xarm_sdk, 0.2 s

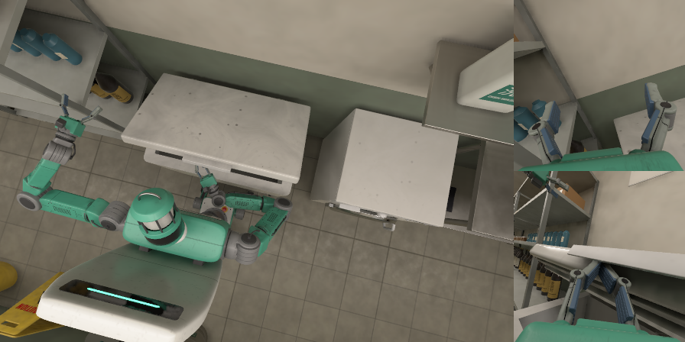R 336 46 885, 68 59 44, 66 -75 0, 0. L 445 448 1207, 99 -10 -7, -11 -99 -8, 116. Base. Camera 241 -299 2174, 10 4 -99, 23 -97 -2
right.set_servo_cartesian([336.0, 46.4, 884.8, -0.1, -63.7, -138.7])
right.set_gripper_position(0)
left.set_servo_cartesian([445.1, 448.4, 1207.0, -132.5, -83.9, -53.4])
left.set_gripper_position(850)
base.move(0.0, 0.0, 0.0)

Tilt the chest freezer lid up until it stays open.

right.set_servo_cartesian([362.6, 45.3, 939.0, 0.3, -62.4, -141.2])
left.set_servo_cartesian([444.1, 448.4, 1207.2, -131.8, -83.8, -54.1])
